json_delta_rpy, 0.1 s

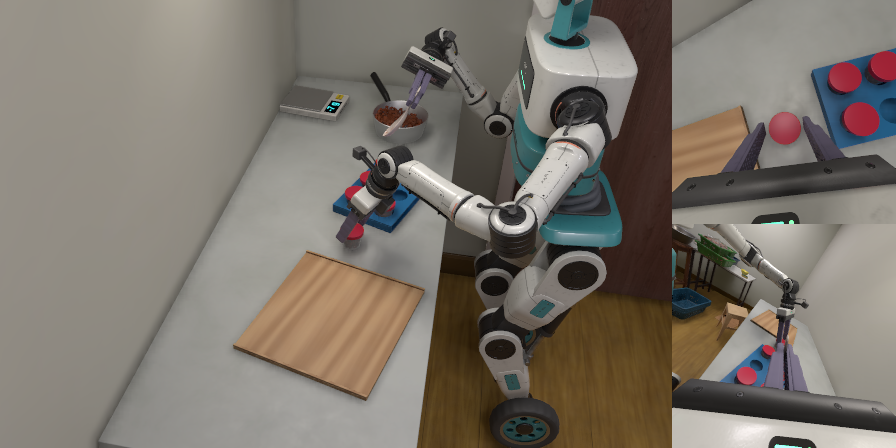R 401 -80 225, 23 94 -24, 91 -12 39, 3. L 523 246 51, 36 -22 -91, -51 -86 0, 69. Base. Camera 422 1508 1091, 9 -77 -63, -99 -12 1

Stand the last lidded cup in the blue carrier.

{"right": {"grip": 0.00}, "left": {"position": {"x": 0.0, "y": 0.3, "z": -0.1}, "rotation": {"roll": 0.2, "pitch": -0.3, "yaw": 0.0}}}
